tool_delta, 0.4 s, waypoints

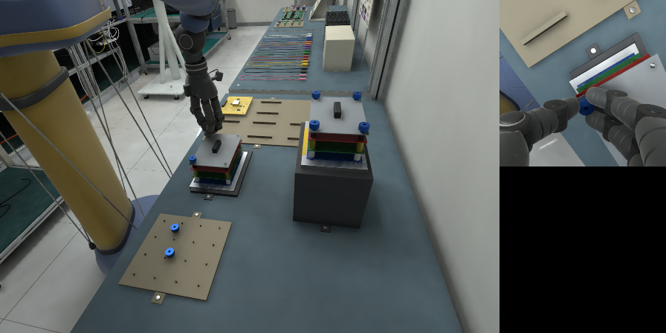R -163 432 750, 0 100 0, 69 0 -73, 6, tips 0 -15 176, 15 13 178, -15 14 178. Base. Camera 538, -4 62 78, 100 7 0

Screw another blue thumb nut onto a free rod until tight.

R502501501500500589494t500507497i500495498m500495498 B500500500
